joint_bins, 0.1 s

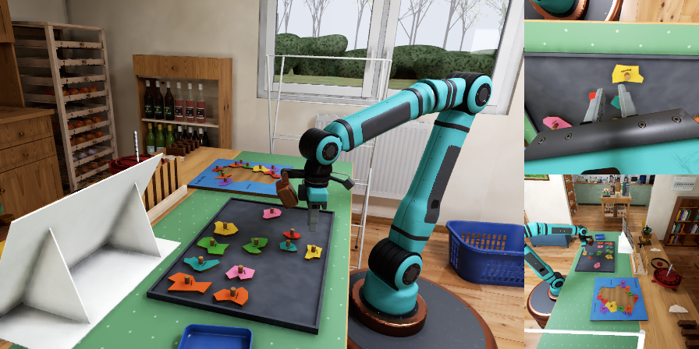R joints -37 -21 129 -1 72 28, 352 218 81, 0 -1 -100, -17 98 -1, 24. Camera 349 1089 527, 16 -93 -33, -98 -18 4

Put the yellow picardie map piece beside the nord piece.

125 129 128 128 126 131 57
